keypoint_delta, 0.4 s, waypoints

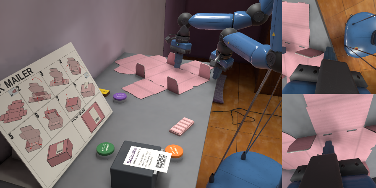R 189 545 1318, -12 99 -11, 67 0 -74, 0. L 358 546 1198, -3 94 34, 63 28 -72, 0. Base. Camera 575, 0 47 88, 100 -1 0

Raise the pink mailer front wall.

R494508495500501501500501501 L490502494500500502500499502 B500500500
